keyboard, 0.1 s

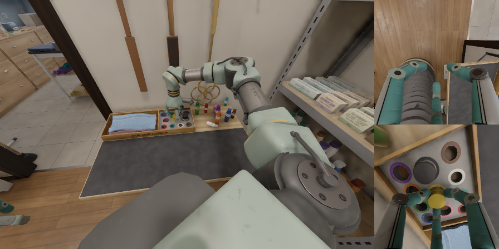R -66 494 543, -1 100 0, -68 0 -74, 31, tips 0 -23 147, 21 12 146, -21 12 147. L -456 400 41, -11 98 14, -58 -18 79, 48, tips 0 32 147, 27 -16 147, -28 -16 147. Base. Head -36 46. Camera 545, 0 72 69, 100 0 0

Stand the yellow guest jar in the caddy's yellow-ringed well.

R> thumb 0 -2 1 index 2 1 1 middle -2 1 1
